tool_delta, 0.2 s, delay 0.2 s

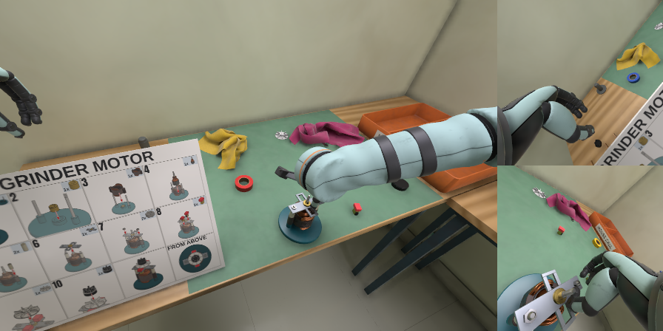R 184 415 315, 0 100 0, 69 0 72, 11, tips 14 23 90, 14 58 91, 5 36 61. L -344 179 276, 0 100 0, 22 0 -98, 23, tips 13 -22 104, 20 -57 105, 5 -57 106. Base. Camera 507, 1 69 73, 100 -2 0

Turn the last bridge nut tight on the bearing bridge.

R500500498500500491499t500500500i500497500m500500500 L500500500500500500499i500500500m500500500 B500500500
